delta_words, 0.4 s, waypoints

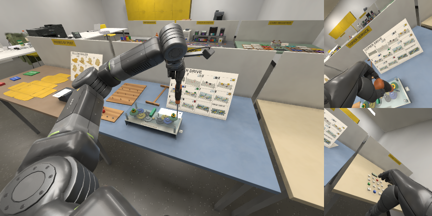R 565 366 -19, 24 91 35, 51 -42 75, 96, tips 15 -12 123, 21 106 124, 4 106 125, -13 107 122, -28 104 102. L 67 270 468, 0 100 0, -23 0 -97, 12, tips 15 -25 125, 16 -60 125, 7 -45 62, -11 -43 56, -22 -42 51. Base. Head 37 38. Camera 588, -2 64 77, 100 3 0

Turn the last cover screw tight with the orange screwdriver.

R right 0t500500500r500500500 L left 13 up 3 near 29 tipnear 1 ccw 6 close 12t501489498i502510497m500500500r500500500l500500500 B500500500
